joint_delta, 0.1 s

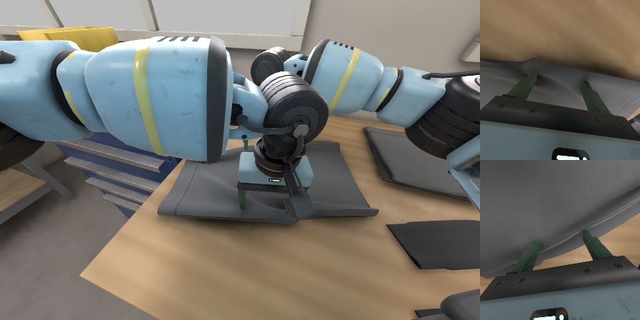R joints 138 24 -93 78 98 -93 -114, 616 -134 835, 1 0 -100, 22 97 1, 84. L joints 148 -2 -96 94 -70 83 80, 421 -93 838, 1 1 -100, 23 97 1, 85. Torso joints 229. Base. Head -9 43. Camera 250 -12 1133, 72 -11 -68, -15 -99 0

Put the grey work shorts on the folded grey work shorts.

R494503499507496506504500 L493499494502493494502500 B500500500 E500500
